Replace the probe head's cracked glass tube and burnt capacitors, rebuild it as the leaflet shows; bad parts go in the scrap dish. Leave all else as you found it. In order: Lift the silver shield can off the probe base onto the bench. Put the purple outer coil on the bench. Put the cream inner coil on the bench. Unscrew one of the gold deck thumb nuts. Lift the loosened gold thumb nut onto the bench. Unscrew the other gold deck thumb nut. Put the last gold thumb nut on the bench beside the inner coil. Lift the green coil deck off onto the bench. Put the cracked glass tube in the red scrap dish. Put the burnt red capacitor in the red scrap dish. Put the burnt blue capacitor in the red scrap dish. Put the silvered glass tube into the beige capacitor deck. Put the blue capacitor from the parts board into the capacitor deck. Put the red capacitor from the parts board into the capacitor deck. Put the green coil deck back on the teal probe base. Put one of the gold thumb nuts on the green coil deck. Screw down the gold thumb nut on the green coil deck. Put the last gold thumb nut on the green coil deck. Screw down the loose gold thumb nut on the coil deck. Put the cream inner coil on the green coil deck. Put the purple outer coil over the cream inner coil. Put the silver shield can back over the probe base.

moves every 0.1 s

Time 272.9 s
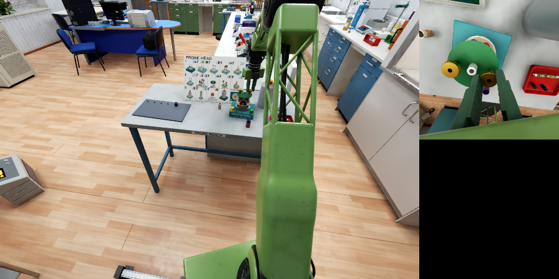C543 R563633493500600500596500526023e554513392

R500501500500539500500
R500501500500539500500
R500501500500539500500
R500501500500540500500
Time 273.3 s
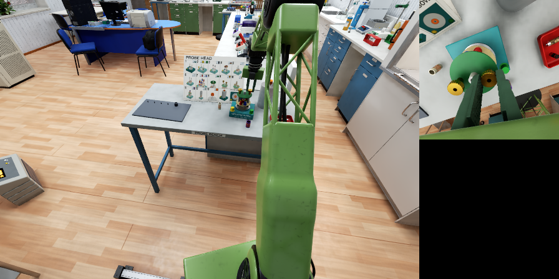C543 R563633493500600500592500460023e554513392

R500501500500540500500
R500501500500539500500
R500501500500539500500
R500501500500539500500
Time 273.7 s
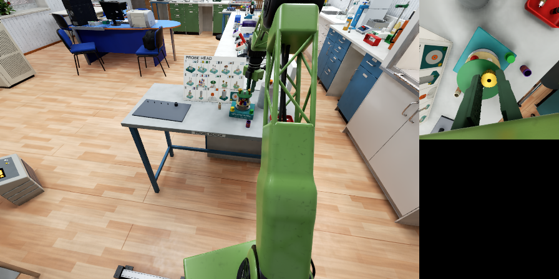C543 R563633493500600500552500415023e554513392

R500501500500539500500
R500501500500539500500
R500501500500539500500
R500500500500539500500
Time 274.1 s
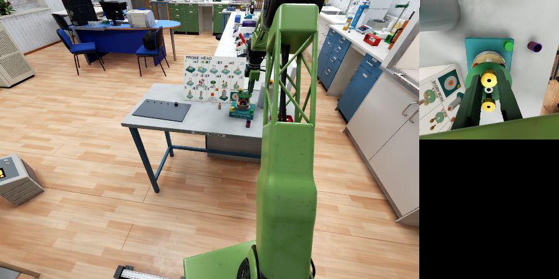C543 R562633493500600500495500400023e554513392

R500500500500539500500
R500500500500539500500
R500500500500540500500
R500500500500540500500
